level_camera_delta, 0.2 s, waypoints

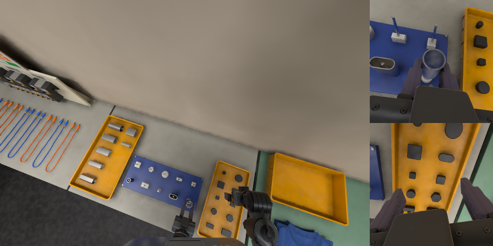R 249 769 -76, 0 100 0, 100 0 0, 94. L 18 831 -128, 25 62 75, 95 0 -31, 31. Base. Head 0 69. Camera 941, 0 93 36, 100 0 0

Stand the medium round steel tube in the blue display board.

R500500500 L500520500500500500470 B500500500
